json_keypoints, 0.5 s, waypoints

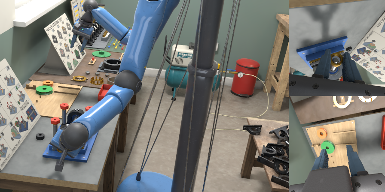R 535 -134 225, 27 5 -96, -95 -14 -28, 44. L 292 559 77, 50 -54 -68, 85 15 50, 28. Base. Camera -223 1614 832, 19 -89 -41, -96 -25 9
{"right": {"points": [502.2, -139.5, 340.0, 565.4, -129.4, 233.6, 504.7, -138.4, 215.9]}, "left": {"points": [232.3, 623.2, 159.0, 312.3, 562.2, 89.2, 271.3, 554.9, 65.2]}, "base": [0.0, 0.0, 0.000]}

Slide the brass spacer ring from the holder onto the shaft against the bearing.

{"right": {"points": [502.3, -139.8, 340.0, 565.4, -129.6, 233.5, 504.8, -138.6, 215.8]}, "left": {"points": [234.0, 611.3, 158.8, 302.0, 548.0, 82.1, 284.9, 545.0, 72.1]}}
